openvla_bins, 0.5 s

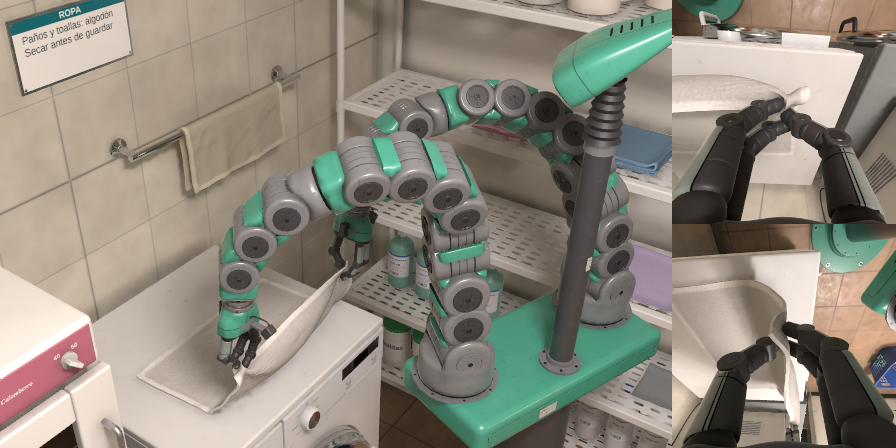R 21 106 1812, -15 89 43, 81 36 -47, 0, tips 0 -7 146, 12 6 148, -12 5 147. L -191 266 1558, -8 81 58, -58 43 -69, 0, tips 0 5 144, 12 -8 148, -12 4 143. Camera 2051, 0 -85 -53

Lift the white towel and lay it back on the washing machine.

113 158 159 118 134 115 0 128 128 128 128 128 128 128 128 128 110 154 160 109 142 105 1 128 128 128 128 128 128 128 128 128
